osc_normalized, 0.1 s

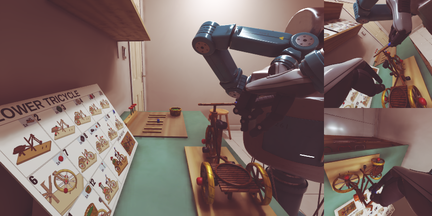R 432 -126 1018, 37 -81 -46, 65 58 -50, 3, tips 16 32 124, 16 56 125, 7 45 62. L 577 -65 996, 0 -26 -97, 26 93 -25, 0, tips 15 -37 124, 16 -57 126, 6 -44 74. Base. Camera 923 10 1121, -69 -67 -25, -69 72 -1

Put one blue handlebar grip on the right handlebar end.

[0.000, 0.000, 0.000, 0.000, 0.000, 0.000, 1.00, 0.000, 0.000, 0.000, 0.000, 0.000, 0.000, 0.000, 0.000, 0.000, 0.000, 0.000, 0.000, 0.000, 0.000, 0.000, 1.00, 0.000, 0.000, 0.000, 0.000, 0.000, 0.000, 0.000, 0.000, 0.000, 0.000, 0.000, 0.000]
